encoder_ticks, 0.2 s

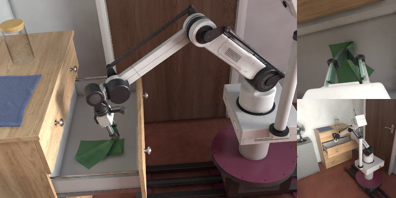R joints -16 47 117 5 104 20, 732 220 659, -26 1 -97, 6 100 -1, 3. Torso joints 8. Base. Camera 563 1303 1687, 1 -79 -61, -100 4 -7
1867,2585,3378,2101,3233,2274,3,8,0,0,2048

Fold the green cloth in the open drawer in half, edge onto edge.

1891,2564,3431,2104,3191,2361,6,8,0,0,2048
